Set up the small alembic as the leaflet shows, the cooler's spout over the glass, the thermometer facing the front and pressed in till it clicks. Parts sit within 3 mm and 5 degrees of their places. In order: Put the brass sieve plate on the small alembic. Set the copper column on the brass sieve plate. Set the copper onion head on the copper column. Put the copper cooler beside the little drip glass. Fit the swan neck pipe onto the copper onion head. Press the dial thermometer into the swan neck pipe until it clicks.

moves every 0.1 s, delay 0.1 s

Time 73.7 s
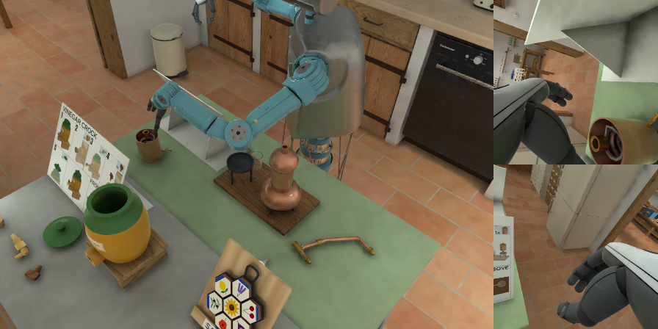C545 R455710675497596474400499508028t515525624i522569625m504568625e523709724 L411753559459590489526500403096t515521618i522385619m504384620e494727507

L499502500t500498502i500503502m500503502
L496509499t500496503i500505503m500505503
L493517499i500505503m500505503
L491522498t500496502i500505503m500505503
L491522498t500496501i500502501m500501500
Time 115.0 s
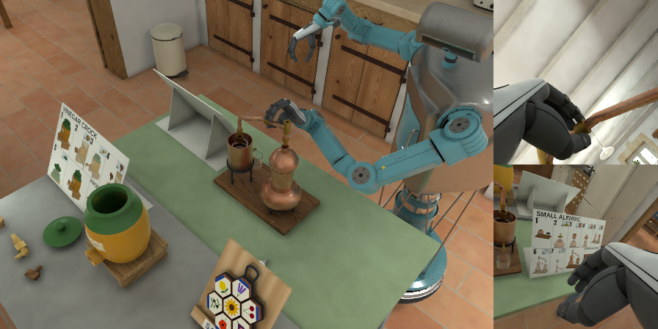C545 R552710600498596474400499506028t515525624i522569625m504568625e619709651 L518706500430502429511599492013t515468623i521438625m504440624e592739470

L500506500
L500506500
L500506500
L500505500
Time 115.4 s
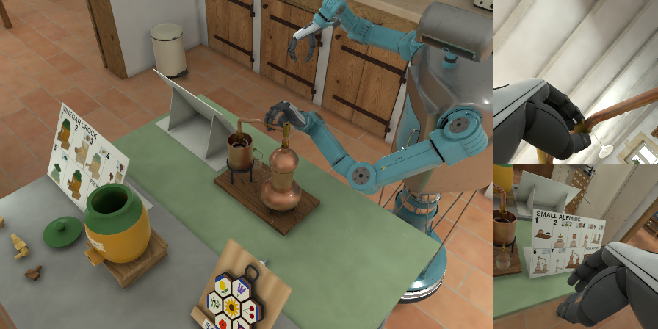C545 R552710600498596474400499506028t515525624i522569625m504568625e619709651 L518709500430503429511599493013t515468623i521438625m504440624e593739471

L500505500
L500505500
L500505500
L500504500
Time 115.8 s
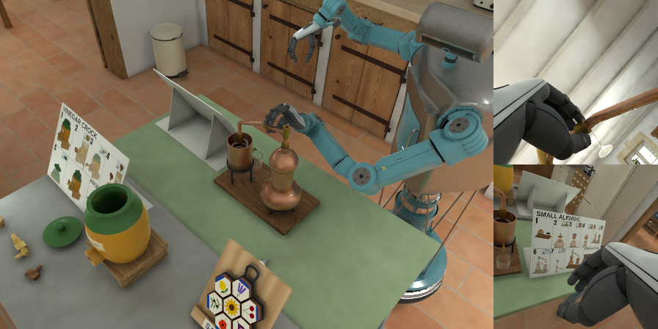C545 R552710600498596474400499506028t515525624i522569625m504568625e619709651 L518711500430503429511599493013t515468623i521438625m504440624e594740471

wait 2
Lt502488497i500509497m500503499
Lt500499500i500501500m500501500
Lt500501500i500499500m500499500
Lt500501500i500499500m500498500
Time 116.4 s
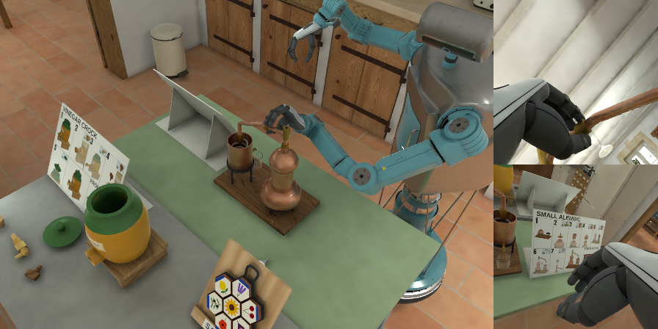C545 R552710600498596474400499506028t515525624i522569625m504568625e619709651 L518712500430502429511599493015t514469624i521437626m504440624e594741471

Lt500502500i500499500m500498500
L500500500t500502500i500498500m500498500
Lt501507500i500493499m500493500
hold
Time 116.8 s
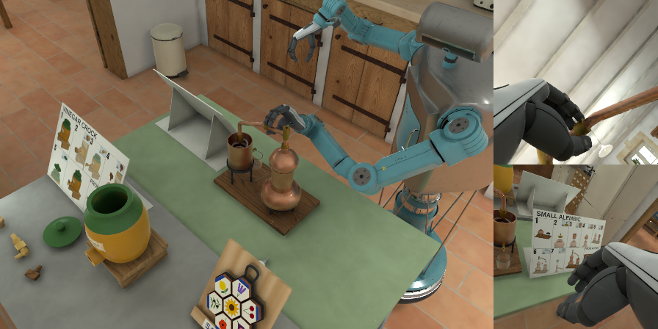C545 R552710600498596474400499506028t515525624i522569625m504568625e619709651 L518712500430503429511599493020t514471624i521434626m504437624e594741471

Li500496500m500494501
hold
L504500503
L510500510
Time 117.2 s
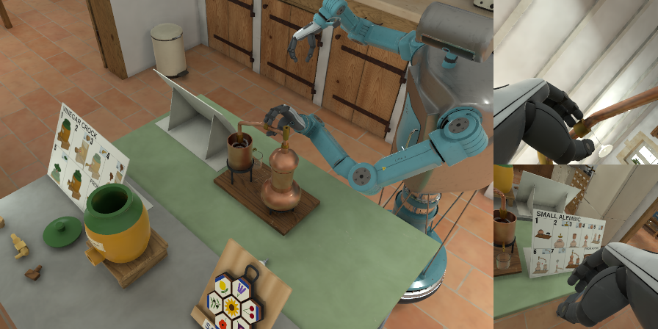C545 R552710600498596474400499506028t515525624i522569625m504568625e619709651 L518712500430503429511599493032t515476624i521429625m504430625e594741471

L515499516e501500508
L517499517t500501501
L513499513
L506501507
